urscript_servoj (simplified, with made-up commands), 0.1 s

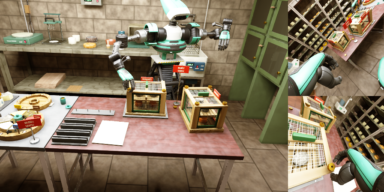R joints 86 68 -88 55 120 -60 -54, 554 -516 206, 0 0 -100, 85 53 0, 35, tips 13 23 124, 24 72 125, 6 72 126, -10 40 66, -22 40 59. L joints 118 104 -84 132 110 -79 -5, 323 306 384, 0 0 -100, -79 61 0, 32, tips 15 -24 124, 21 -70 125, 4 -70 125, -13 -71 122, -28 -73 109. Torso joints 322. Base. Camera 1677 -761 766, -84 27 -47, 28 96 3
right: servoj([1.5025, 1.1861, -1.5322, 0.9568, 2.0898, -1.0545, -0.9458])
right: rq_move(163)
right: set_thumb([0.013, 0.023, 0.124])
right: set_index([0.024, 0.072, 0.125])
right: set_middle([0.006, 0.072, 0.126])
right: set_ring([-0.010, 0.040, 0.066])
right: set_little([-0.022, 0.040, 0.059])
left: servoj([2.0524, 1.8101, -1.4702, 2.3052, 1.9206, -1.3789, -0.0877])
left: rq_move(171)
left: set_thumb([0.015, -0.024, 0.124])
left: set_index([0.021, -0.070, 0.125])
left: set_middle([0.004, -0.070, 0.125])
left: set_ring([-0.013, -0.071, 0.122])
left: set_little([-0.028, -0.073, 0.109])
set_torso([0.322])
set_base([0.000, 0.000, 0.0000])

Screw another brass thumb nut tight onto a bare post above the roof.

right: servoj([1.5448, 1.2387, -1.6047, 1.0518, 2.1043, -1.0187, -0.9140])
right: rq_move(159)
right: set_thumb([0.014, 0.021, 0.125])
right: set_middle([0.006, 0.072, 0.125])
right: set_ring([-0.010, 0.040, 0.065])
right: set_little([-0.021, 0.039, 0.059])
left: servoj([2.0509, 1.8086, -1.4719, 2.3041, 1.9190, -1.3772, -0.0881])
left: set_index([0.021, -0.071, 0.125])
left: set_ring([-0.013, -0.070, 0.122])
left: set_little([-0.028, -0.072, 0.109])
set_base([0.000, 0.000, 0.0002])
